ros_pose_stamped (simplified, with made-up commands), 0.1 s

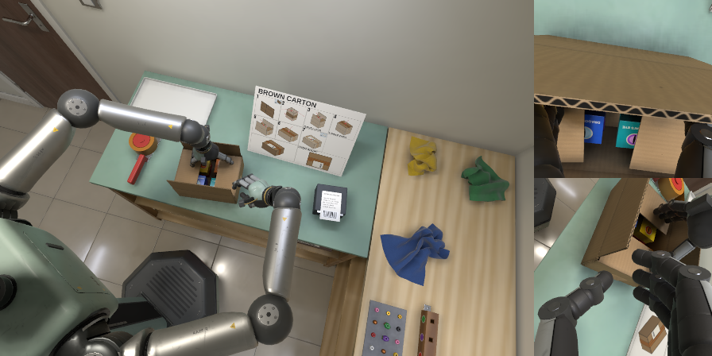R 594 -114 203, -14 71 -69, 44 67 60, 20, tips 0 -20 145, 23 18 146, 0 18 146, -23 18 146. L 623 85 113, 6 3 -100, 59 -81 1, 126, tips 0 76 145, 23 -74 146, 0 -74 147, -23 -74 146. Base. Camera 400 -397 1224, 26 23 -94, 65 -76 0
right_pose: {position: {x: 0.5936, y: -0.1140, z: 0.2027}, orientation: {x: -0.180, y: -0.901, z: -0.364, w: 0.153}}
right_gripper: {position: 0.0200}
right_thumb: {thumb_x: 0.0000, thumb_y: -0.0200, thumb_z: 0.1449}
right_index: {index_x: 0.0230, index_y: 0.0183, index_z: 0.1464}
right_middle: {middle_x: 0.0000, middle_y: 0.0177, middle_z: 0.1465}
right_ring: {ring_x: -0.0230, ring_y: 0.0176, ring_z: 0.1464}
left_pose: {position: {x: 0.6227, y: 0.0847, z: 0.1127}, orientation: {x: -0.950, y: -0.310, z: -0.033, w: 0.007}}
left_gripper: {position: 0.1261}
left_thumb: {thumb_x: 0.0000, thumb_y: 0.0763, thumb_z: 0.1447}
left_index: {index_x: 0.0230, index_y: -0.0738, index_z: 0.1464}
left_middle: {middle_x: 0.0000, middle_y: -0.0737, middle_z: 0.1466}
left_ring: {ring_x: -0.0230, ring_y: -0.0739, ring_z: 0.1458}
base: {forward: 0.0000, left: 0.0000, turn_left: 0.000}

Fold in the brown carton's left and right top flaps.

right_pose: {position: {x: 0.5858, y: -0.1200, z: 0.2092}, orientation: {x: -0.284, y: -0.858, z: -0.389, w: 0.179}}
right_gripper: {position: 0.0203}
right_thumb: {thumb_x: 0.0000, thumb_y: -0.0195, thumb_z: 0.1448}
right_index: {index_x: 0.0230, index_y: 0.0191, index_z: 0.1466}
right_middle: {middle_x: 0.0000, middle_y: 0.0180, middle_z: 0.1466}
right_ring: {ring_x: -0.0230, ring_y: 0.0179, ring_z: 0.1465}
left_pose: {position: {x: 0.6221, y: 0.0850, z: 0.1092}, orientation: {x: -0.950, y: -0.310, z: -0.032, w: 0.008}}
left_thumb: {thumb_x: 0.0000, thumb_y: 0.0743, thumb_z: 0.1454}
left_index: {index_x: 0.0230, index_y: -0.0734, index_z: 0.1468}
left_middle: {middle_x: 0.0000, middle_y: -0.0738, middle_z: 0.1464}
left_ring: {ring_x: -0.0230, ring_y: -0.0740, ring_z: 0.1469}
base: {forward: 0.0001, left: 0.0001, turn_left: 0.000}
